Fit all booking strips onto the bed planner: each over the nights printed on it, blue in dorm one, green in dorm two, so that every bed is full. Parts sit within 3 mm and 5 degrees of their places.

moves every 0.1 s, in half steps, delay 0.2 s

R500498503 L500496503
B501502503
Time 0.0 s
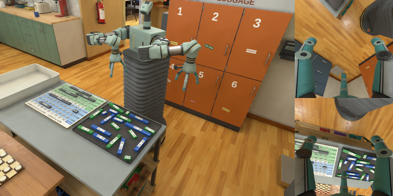C534 R447662581500600500567500426142t500418647i571541647m429541647e396615627 L572645516500600500433500574142t500582647i571459647m429459647e504599524

B504508511
B508516522
B512524533
B516531543
B519538552
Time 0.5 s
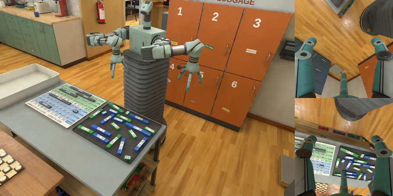C534 R453662572500600500571500430142t500418647i571541647m429541647e400615614 L581644515500600500429500570142t500582647i571459647m429459647e514599517

B522545560
B524550567
B525553573
L505500504 B525556577
B526559580
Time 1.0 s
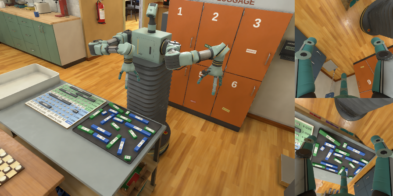C534 R483662535500600500585500448142t500418647i571541647m429541647e421615565 L621645509500600500414500552142t500582647i571459647m429459647e554599497

B527560581
B527559580
B526557577
B525554574
B524550569
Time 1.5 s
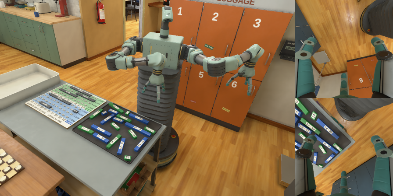C534 R533663501500600501597500475142t500418647i571541647m429541647e464615511 L672645516500600500403500524142t500582647i571459647m429459647e612599486

B522546562
B519540554
B516533545
B513525536
B509518525
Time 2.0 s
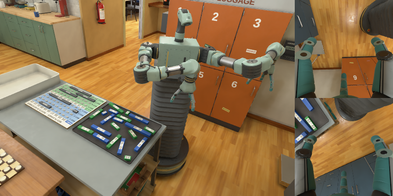C534 R575662486499600500600501497142t500418647i571541647m429541647e505615481 L708645532499600500400499503142t500582647i571459647m429459647e655599488

B505510514
hold
hold
hold
hold
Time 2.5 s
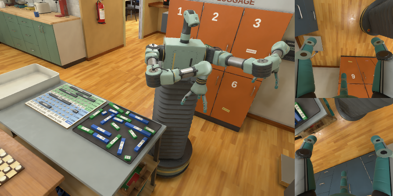C534 R584662484500600500600500502142t500418647i571541647m429541647e515615476 L714645537500600500400500498142t500582647i571459647m429459647e664599490

hold
hold
hold
hold
hold
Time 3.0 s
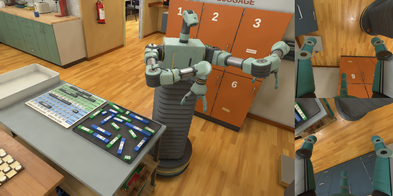C534 R584662484500600500600500502142t500418647i571541647m429541647e515615476 L715645536500600500400500498142t500582647i571459647m429459647e665599490

R497502503 L496500502
R499514502e503518500 L499514502e498522499
R500532503e503536500 L500534503e498540499
R499550502e500552500 L500550503e498556499
R499556502e500556500 L499554502e497562497
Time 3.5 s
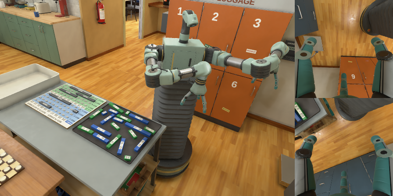C534 R584665484500600500600500502142t500418647i571541647m429541647e515618476 L714648537500600500400500498142t500582647i571459647m429459647e664602490

R496552502e500556500 L496552502e497560497
R497544503e500550500 L496542502e497552497
R497526503e503532500 L497524503e498534499
hold
hold
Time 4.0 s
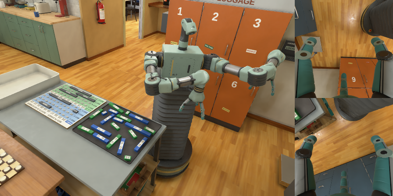C534 R584677484500600500600500502142t500418647i571541647m429541647e515630476 L714660536500600500400500498142t500582647i571459647m429459647e664614490

L497498503
hold
hold
hold
R492500501t500508500i493496500m507496500
R484504497500502500500t500512500i490494500m510494500
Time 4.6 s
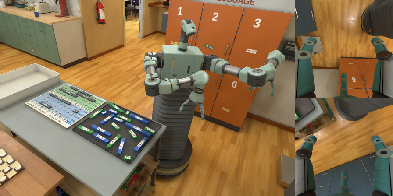C534 R584677484500600500600500502142t500418647i571541647m429541647e515630476 L714660537500600500400500498142t500582647i571459647m429459647e665614490

R469510490500506500500t500511500i490494500m510494500
R458516482500508500500t500509499i491495499m509495499
R444520476500512500500t500506500i491495500m509495500
R438524473500512500500t500505500i491495500m509495500
R435526471500514500500t500505500i490494500m510494500
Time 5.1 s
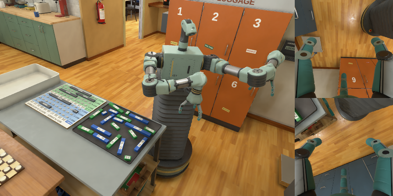C534 R578680482500600500600500499117t500433647i557533647m443533647e508632476 L714660537500600500400500498142t500582647i571459647m429459647e664614490

R435526471500514500500t500507500i490494500m510494500
R434526470500514500500t500508500i490494500m510494500
R434526470500512500500t500508500i490494500m510494500
R434526470500512500500t500508500i490494500m510494500
R435526471497514500500t500508500i490494500m510494500
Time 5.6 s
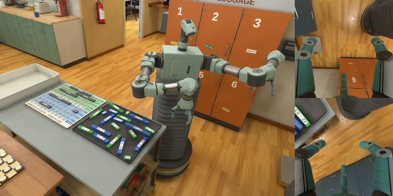C534 R564686474500600501599500488089t500443647i543525647m457525647e493637478 L714660537500600500400500498142t500582647i571459647m429459647e665614490

R435526471497514500500t500509500i489494500m511494500
R434526472500514500500t500511500i494497500m506497500
R434526470500514500500t500512500i495497500m505497500
R434526470500514500500t500512500i497498500m503498500
R434526470500514500500t500502499i496498499m504498499
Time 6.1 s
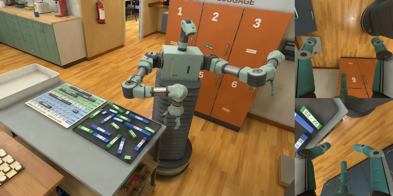C534 R549693467500600500597500477059t500457647i530517647m470517647e479640483 L714660537500600500400500498142t500582647i571459647m429459647e665614490

R434526470500512500500t500509497i486492495m514492495
R434526470500512500500t500502499i498499499m502499499
R434526472499514502500t500510498i491495497m509495497
R434526472499514502500t500500501i506504502m494504502
R435526471498514499500t500501500i500500501m500500501
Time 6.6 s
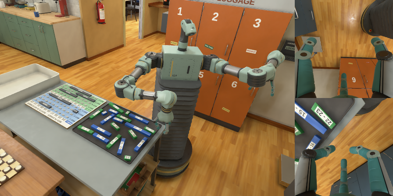C534 R534699459500600501594500467038t500468645i521512645m479512645e469644489 L714660537500600500400500498142t500582647i571459647m429459647e665615490

R435526471498514499500t500498502i507504502m493504502
R435524471500514500500
R434516470499512502500
R435510471500512500500
R440508475500512500500
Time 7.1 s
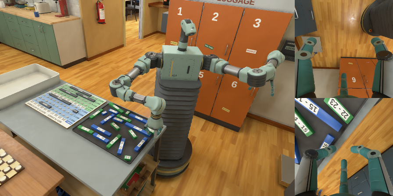C534 R519706452500600500590500456045t500469647i526515646m474515646e461646494 L714660537500600500400500498142t500582647i571459647m429459647e665615490

R449514477500512500500
R462522483
R475526489499504502500
R487518497
hold
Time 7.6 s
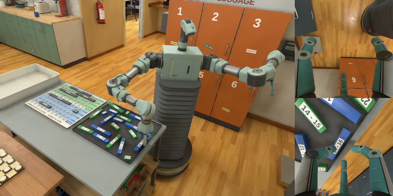C534 R507710447500600501586500449046t500469647i527516646m473516646e458647497 L714660537500600500400500498142t500582647i571459647m429459647e665615490

R499498502498502499500
hold
hold
hold
hold
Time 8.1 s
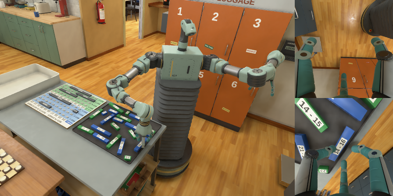C534 R506711446500600500586500448046t500469647i527516646m473516646e458648497 L714660537500600500400500498142t500582647i571459647m429459647e665615490

hold
R499496504
hold
hold
R499496502
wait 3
R497500503
R495504506
R491508508
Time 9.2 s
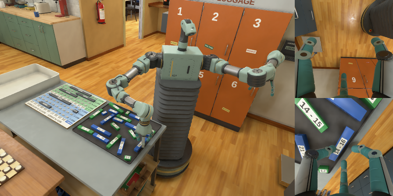C534 R506711446500600500586500448046t500469647i527516646m473516646e457648498 L714660537500600500400500498142t500582647i571459647m429459647e665615490

R492508506
R493506505
hold
hold
hold
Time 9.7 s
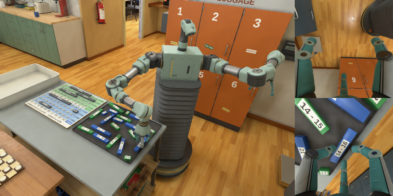C534 R505713447500600500586500448046t500469647i527516646m473516646e456649499 L714660537500600500400500498142t500582647i571459647m429459647e665615490

R500510506502500501500
R500522506
R498522506
R493512505
R489502506
R487500510t500504500i497498501m503498501
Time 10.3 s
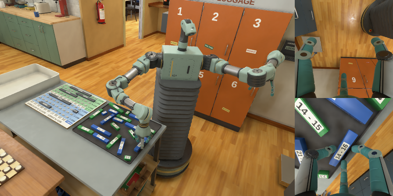C534 R505717448500600501586501448046t500469647i527516646m473516646e457651499 L714660537500600500400500498142t500582647i571459647m429459647e665615490

R491504508t500512500i491494501m509494501
R496510505t500512500i490494500m510494500
R500510503t500513500i489493500m511493500
Rt500505498i495496497m505496497
Rt500513493i487490492m513490492
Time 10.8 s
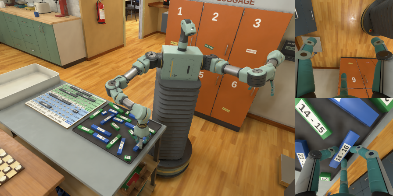C534 R503718449500600501586501448031t500476648i520513648m480513647e456652500 L714660537500600500400500498142t500582647i571459647m429459647e665615490

Rt500521488i479485485m521485485
Rt500524487i478484485m522484485
R499498502t500522489i481485487m519485487
R499492502i487486490m513486490
R499484502i489486491m511486491
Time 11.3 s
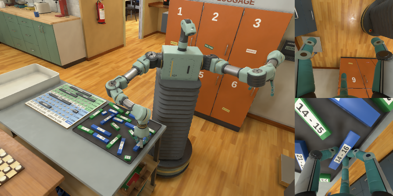C534 R503719449499600501586501448016t500477647i506511641m494511642e456652500 L714660536500600500400500498142t500582647i571459647m429459647e665615490

R499468502
R497456503
R488448511500496500500
R475448520500490500500
R447456537500482500500
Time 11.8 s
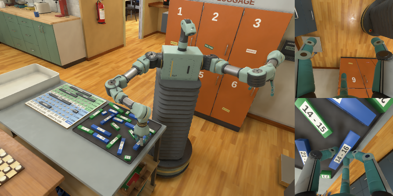C534 R503713449500600501586501448016t500477647i506511642m494511642e454648500 L714660537500600500400500498142t500582647i571459647m429459647e665615490

R422466551500474500500
R396480569501464498500
R383490578501458498500
R374496585500456500500
R374498585500456500500
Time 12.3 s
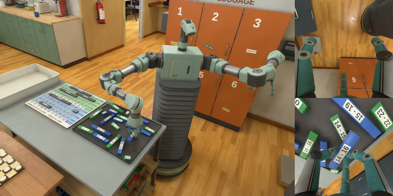C534 R487705459500600501594500466016t500477647i506511642m494511642e439641515 L714660537500600500400500498142t500582647i571459647m429459647e665615490

R376498586500456500500
R377498584500456500500
R376498583500456500500
R376498583500456500500
R374498585502456501500
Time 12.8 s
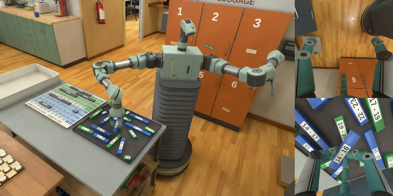C534 R458705479500600500600500501016t500477647i506511642m494511642e425635544 L714660537500600500400500498142t500582647i571459647m429459647e665615490

R376496586502454501500
R377496584500454500500e490474594
R377498584500456500500e495478588
R376498583500456500500e500484577
R376496583500456500500
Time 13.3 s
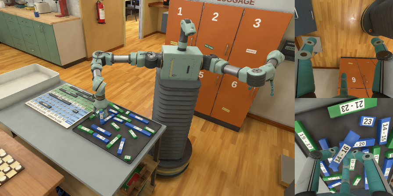C534 R429705498500600501593500536016t500477647i506511642m494511642e422628568 L714660537500600500400500498142t500582647i571459647m429459647e664615490

R376496583500454500500
R376498586500454503500
R377498584500454503500
R379500583499456502500
R388504575500458500500
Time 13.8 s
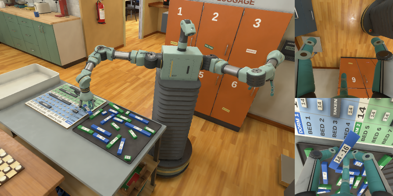C534 R400706517500600501575500566016t500477647i506511642m494511642e423623580 L714660537500600500400500498142t500582647i571459647m429459647e664615490

R402510568500464500500
R429514549500472503500
R453516533500482503500
R480510517
R493502508500496500500
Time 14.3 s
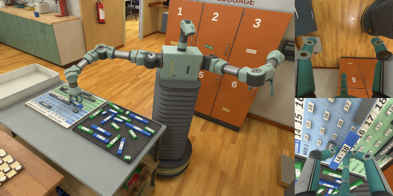C534 R377708532500600500554500584016t500477647i506511642m494511642e423624579 L714660537500600500400500498142t500582647i571459647m429459647e664615490

hold
hold
hold
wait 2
R504496501
hold
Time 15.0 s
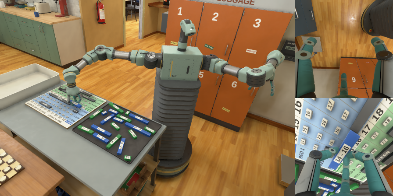C534 R375709534500600501552499586016t500477647i506511642m494511642e423624579 L714660537500600500400500498142t500582647i571459647m429459647e664615490

hold
hold
R503510503499498502500e500508503
R503522503496498502500e499514502
R503524503
R503518503
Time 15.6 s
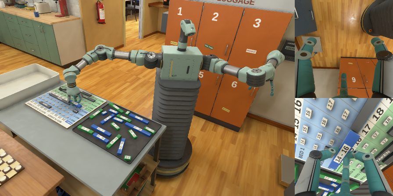C534 R376711534500600500551500586016t500477647i506511642m494511642e423625579 L714660537500600500400500498142t500582647i571459647m429459647e664615490

R500510503
R502508501t500517492i491491493m509491493
Rt500506498i497496498m503496498
Rt500499500i501500500m499500500
R503498503t500498500i502501500m498501500
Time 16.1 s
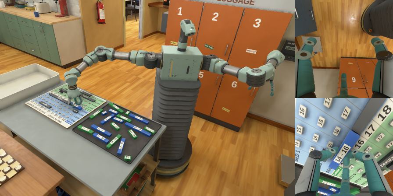C534 R376715534499600499551501586017t500477647i506512642m494512642e423627579 L714660537500600500400500498142t500582647i571459647m429459647e664615490

Rt500497499i503501500m497501500
Rt500497499i504502500m496502500
Rt500496500i511502503m489502503
Rt500498500i512501504m488501504
Rt500500501i511500504m489501504
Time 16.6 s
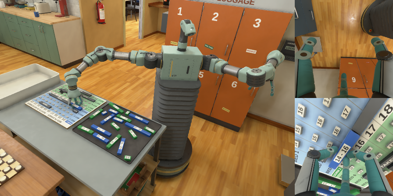C534 R376715534499600499551501586025t500473646i510514642m490513642e423627579 L714660537500600500400500498142t500582647i571459647m429459647e664615490

R502492501t500501500i507500502m493500502
R500486503i504500501m496500501
R500476503
R503468500
R511464491500502500500
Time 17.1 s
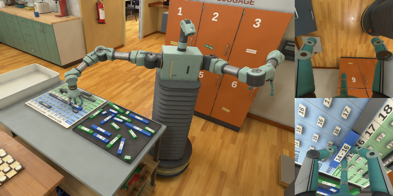C534 R376714534499600499551501586038t500472647i523514646m477514646e423626579 L714660537500600500400500498142t500582647i571459647m429459647e664615490

R524466478500506500500
R545472457500514500500
R567478434500520500500
R587486414500526500500
R600492399500530500500
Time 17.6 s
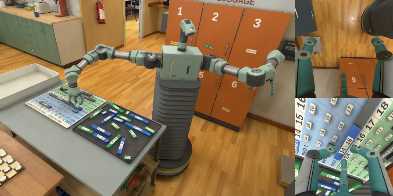C534 R381707528499600499556501583038t500472647i523514646m477514646e423624580 L714660537500600500400500498142t500582647i571459647m429459647e664615490

R605496393501532498500
R607496391501534498500
R607496394500534500500
R608496393498534499500
R608498393498532499500
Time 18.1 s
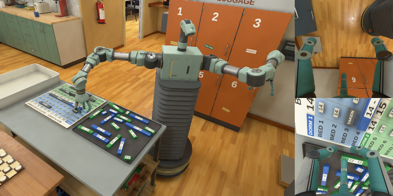C534 R404706504499600500574500567039t500472647i523514646m477514646e422627568 L714660536500600500400500498142t500582647i571459647m429459647e664615490

R607498391498532499500
R605498393500534500500
R607496394500534500500e524528389
R608496393500534500500e534522381
R607494391500532500500e543520379
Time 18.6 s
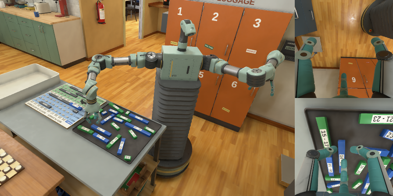C534 R428707479500600500589500545039t500472647i523514646m477514646e425635546 L714660537500600500400500498142t500582647i571459647m429459647e664615490

R605496393500532500500
R605496393498532499500
R607498394500534500500
R607498394500534500500
R607500394500532500500
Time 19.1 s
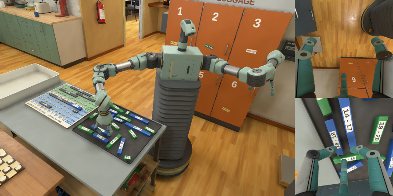C534 R452706453500600500598500521039t500472647i523514646m477514646e437640519 L714660536500600500400500498142t500582647i571459647m429459647e665615490

R604502394497532500500
R596510403497530500500
R585518417500526500500
R562526440500518500500
R541528461500512500500
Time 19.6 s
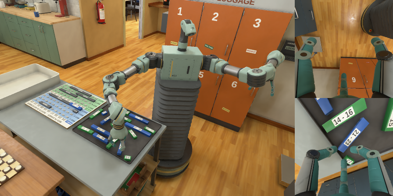C534 R476708429500600501600500495039t500472647i523514646m477514646e459643495 L714660536500600500400500498142t500582647i571459647m429459647e665615490

R517522483497506500500
hold
hold
hold
hold
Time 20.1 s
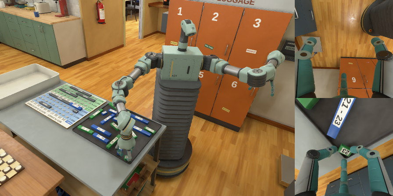C534 R483713421500600500599500487039t500472647i523514646m477514646e467646490 L714660537500600500400500498142t500582647i571459647m429459647e665614490

hold
hold
hold
R497498503
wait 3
R500510503
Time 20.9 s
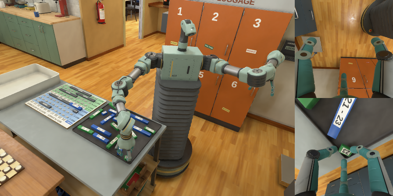C534 R483713421500600500599500488039t500472647i523514646m477514646e467646490 L714660537500600500400500498142t500582647i571459647m429459647e665615490

R502520504500498500500
R502520507
R503510508
R505502512
R507500514t500504500i497498500m503498500
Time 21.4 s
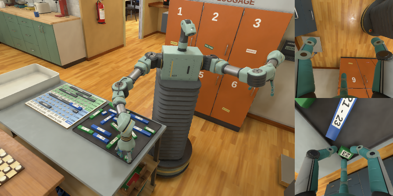C534 R483717422500600500599500488039t500472647i523514646m477514646e467648491 L714660536500600500400500498142t500582647i571459647m429459647e665615490

R504504511t500512500i491494500m509494500
R502508507t500512500i490494500m510494500
R499508504t500511500i491494500m510494500
Rt500505496i491495494m509495494
Rt500513491i480490486m520489486
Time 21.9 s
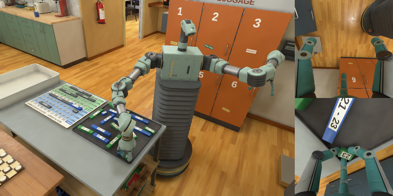C534 R484718423500600500599500488023t500482648i518510648m482510648e466649491 L714660537500600500400500498142t500582647i571459647m429459647e665615490

Rt500517488i475487482m525486481
Rt500518490m526487483
R500496503i475488484m526488483
R500490503
R500482503i474489484m526488483
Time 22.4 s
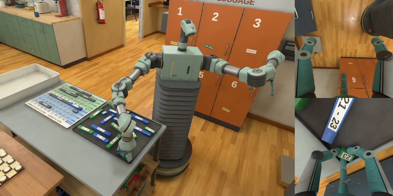C534 R484718424500600500599500489020t500483645i517508645m483508645e466649491 L714660536500600500400500498142t500582647i571459647m429459647e665615490

R499468502
R499454502
R499434502
R500424503
R500440503
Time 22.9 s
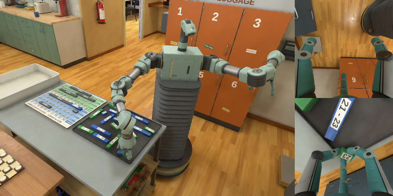C534 R484711423500600500599500488020t500484645i516508645m483509645e465645491 L714660537500600500400500498142t500582647i571459647m429459647e665615490

Rt500516491i474489483m527489483
R499492504
hold
hold
B499498499
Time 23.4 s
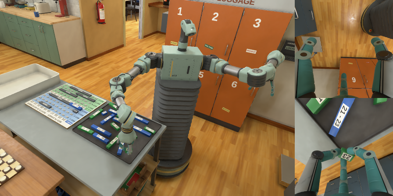C534 R484704424500600500599500488020t500484644i517508645m483509645e464641491 L714660537500600500400500498142t500582647i571459647m429459647e665615490

Ri473490483 B496491496
B491481492
B487470488
B483460484
Rt500515492i473490483m528489482 B479453481
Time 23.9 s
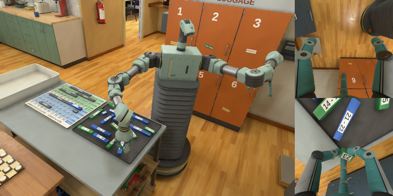C534 R475703428499600500599501486020t500484644i516509645m483509645e454641497 L707661536499600500400499500142t500582647i571459647m429459647e655614491

B476447479
B474442477
B472440475
B471439474
B472440475
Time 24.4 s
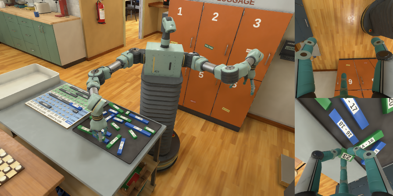C534 R433704449500600500598500478020t500484644i516509645m483509645e419641519 L673660538500600500400500508142t500582647i571459647m429459647e619614497

B474442476
Rt500514493i472490482m529489481 B476446478
B478452480
B481459483
B486468487
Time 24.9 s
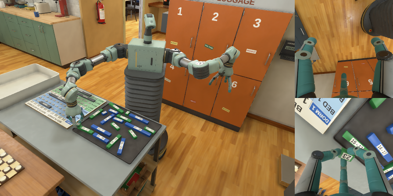C534 R392704475500600500595500470020t500484644i516509645m483509645e385641546 L638659543500600500401500516142t500582647i571459647m429459647e582615507

B490478491
B495489495
hold
hold
hold
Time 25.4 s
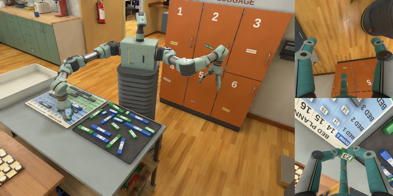C534 R378704485500600500594500467020t500484644i516509645m483509645e374641555 L627660546500600500402500519142t500582647i571459647m429459647e570615511

hold
Rt500513494m530489481
hold
hold
hold
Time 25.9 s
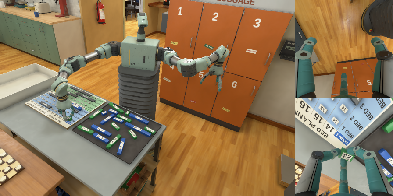C534 R379704485500600500594500467020t500484645i516509645m483509645e374641555 L628660545500600500402500519142t500582647i571459647m429459647e570614511

Ri471491481m530490481
hold
hold
R493498515
R484498531500502500500
